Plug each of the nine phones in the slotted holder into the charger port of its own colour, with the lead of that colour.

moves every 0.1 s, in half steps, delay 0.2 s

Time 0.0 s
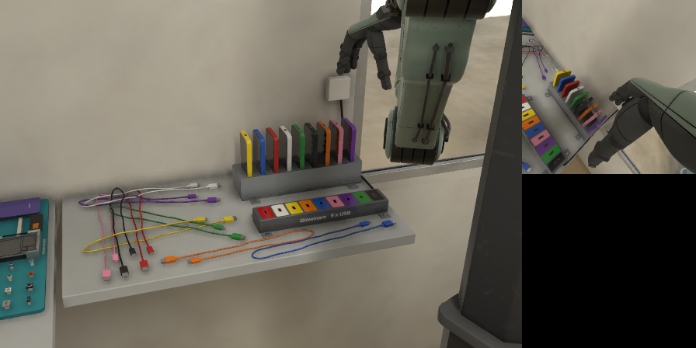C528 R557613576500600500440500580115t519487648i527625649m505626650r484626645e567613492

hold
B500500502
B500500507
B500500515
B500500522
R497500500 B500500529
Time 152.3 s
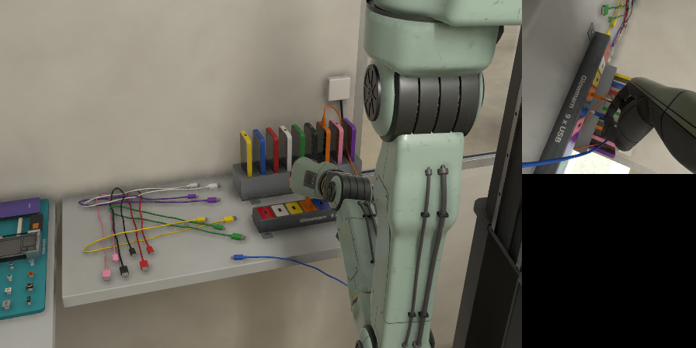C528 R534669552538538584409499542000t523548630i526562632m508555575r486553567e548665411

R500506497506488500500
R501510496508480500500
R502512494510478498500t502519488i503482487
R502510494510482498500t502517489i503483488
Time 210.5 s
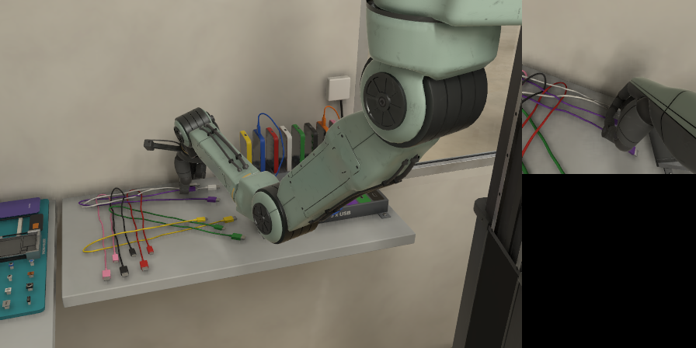C528 R450687574488599500497500600000t522548629i525562631m508554575r487552568e510639473

Ri507473477
Rt506530477i507472476
hold
hold
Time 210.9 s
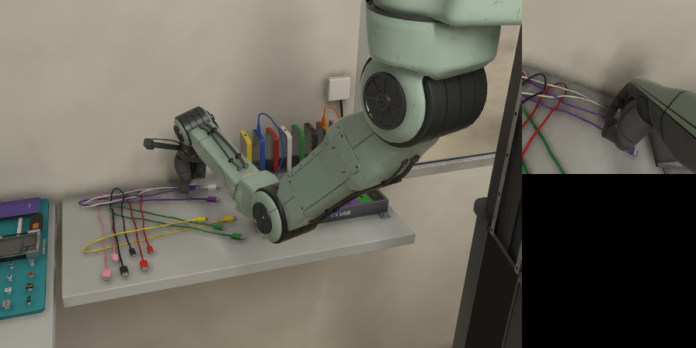C528 R450687574488599499497500600000t522549630i525562631m508554575r487552568e510639473

R499498501506498502500
R499494504512494505500
R498492506519488512500
R496490510528484517500
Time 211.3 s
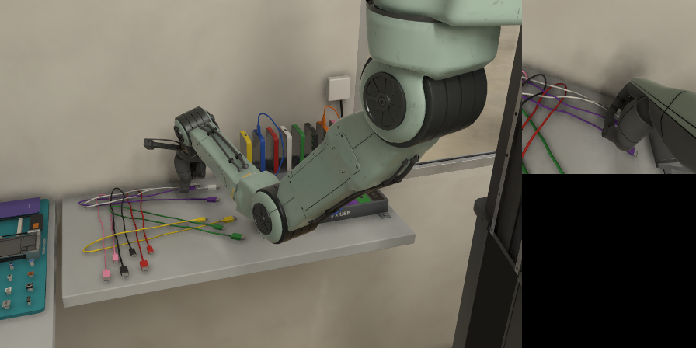C528 R450686574487599501496498600000t522549630i525562631m508554575r487552568e510640472

R497494516535480521500
R495496517538478526500
R497498516536480526500
R498502514530484524500
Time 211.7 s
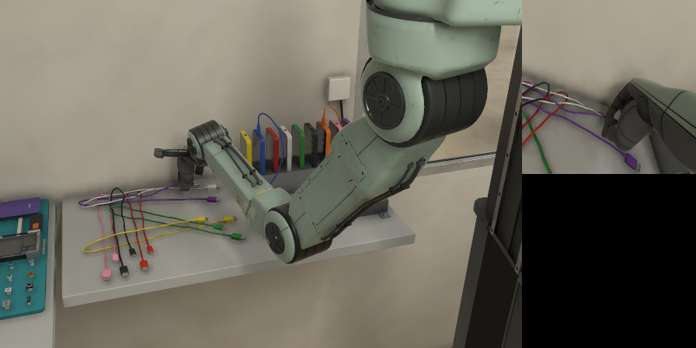C528 R449684577475595518486478596000t522549630i525562631m508554575r487552568e517647466

R497506513525484523500
R498508511521486519500
R500508508514492515500
R502506507511494512500
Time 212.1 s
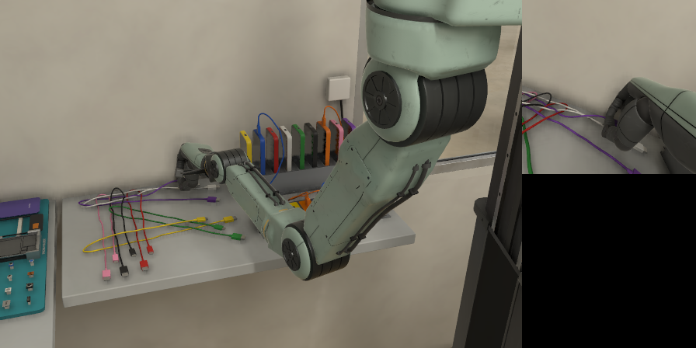C528 R447684581456583535479453586000t522549630i525562631m508554575r487552568e523651462

R500504506509494511500
R500506506506496508500
R502506504503496505500
R500504503502496504500
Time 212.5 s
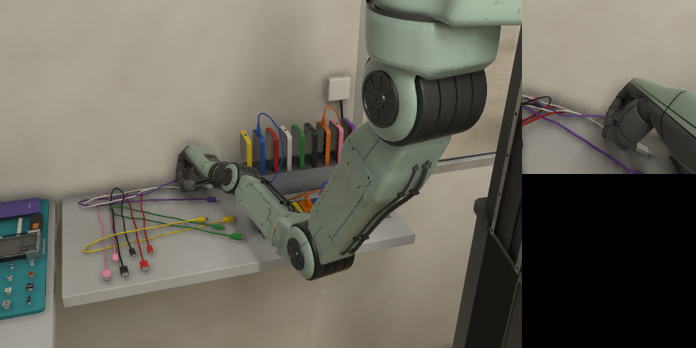C528 R446685583446575539479443580000t522549630i525562631m508554575r487552568e525652462

hold
hold
hold
hold
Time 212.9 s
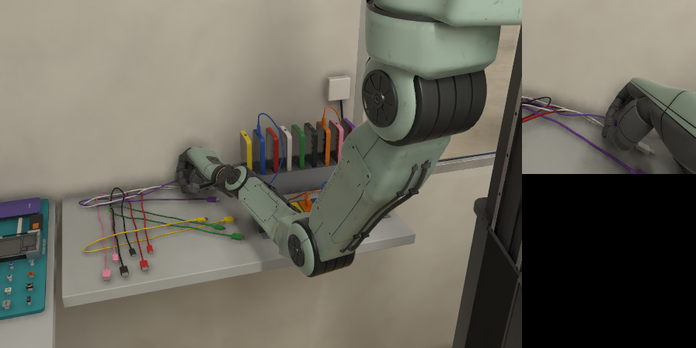C528 R446686584443572539479441578000t522549630i525562631m508554575r487552568e525651463

hold
hold
Rt504520485i505481484m500498503r500499503
Rt501503495i501498495m500496507r500497508
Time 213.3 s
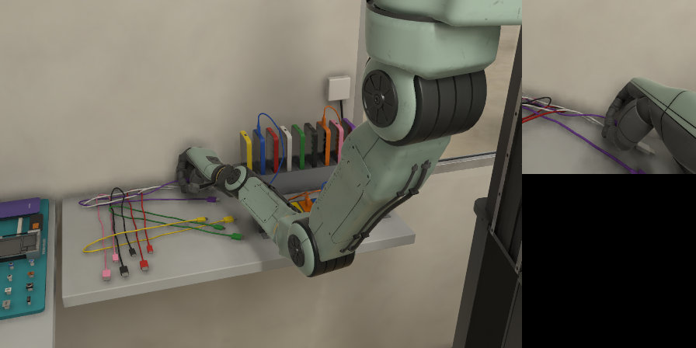C528 R446686584443572539479441578000t522549630i525562631m508554575r487552568e525651463

Rt500492500i499510499m500500509r500499509
R500498500t500490500i499512500m500500507r500499507
R501494499t499489501i498512501m500500504r500499505
R503488497499502499500t500495500i499504500m499500503
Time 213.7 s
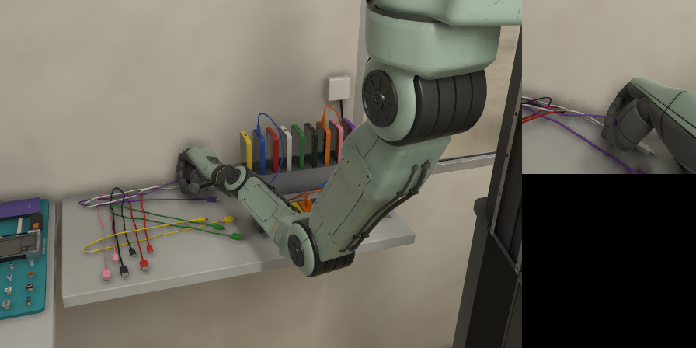C528 R446686584443572539479441578000t523546628i525567629m508552583r487549576e525651463

R505486497497504497500t500499500m499500505
R507486495494506495500t500501500i500498500r500500501
R510490495491510495500t500501500
R511490497491512495500
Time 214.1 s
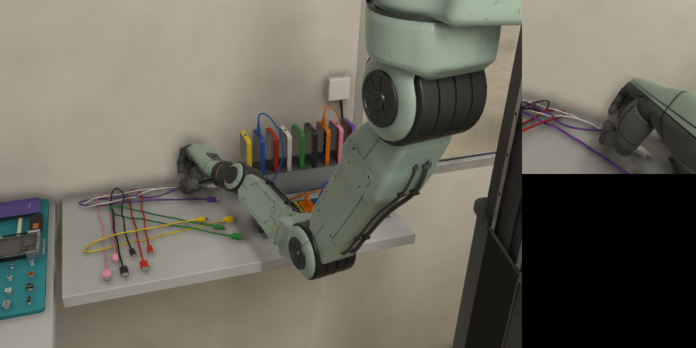C528 R447683583445574539480443580005t522538629i524574630m508552588r487548579e526652462

R514488496491512492500
R518490498488516489500
R521492497484520488500
R523494499481522486500
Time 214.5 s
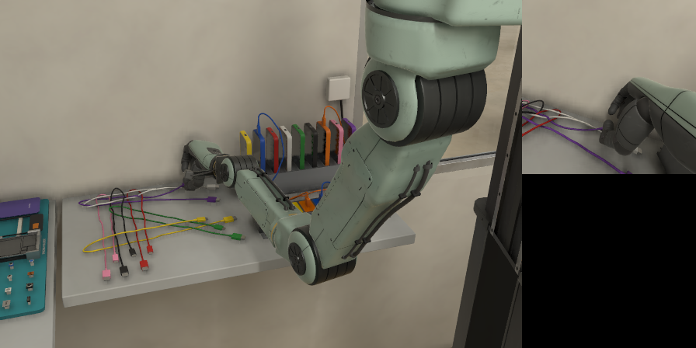C528 R450681582452579538485450585004t522539629i524573630m508552590r487548580e525653460

R527494500478526483500
R534496504472534480500
R537500506469538478500
R535504509472534478500
